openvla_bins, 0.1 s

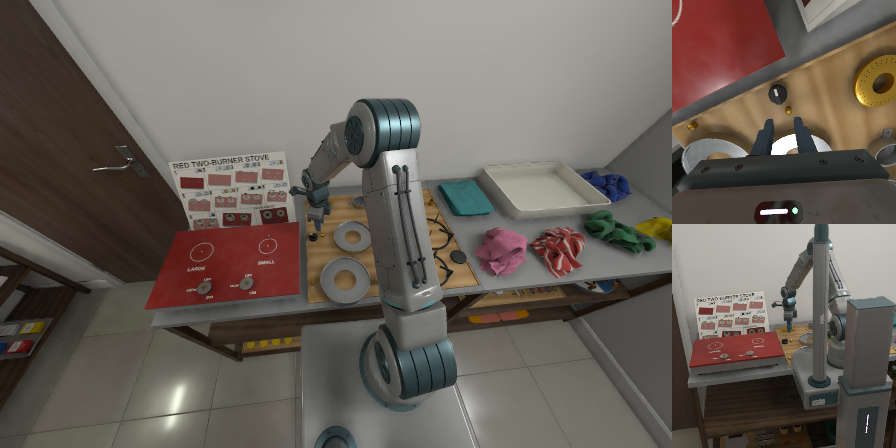R -62 1 854, 0 64 77, 22 -75 62, 28. Base. Camera 758, 0 -63 -78

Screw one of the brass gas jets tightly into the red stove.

129 130 132 128 128 128 66 128 128 128
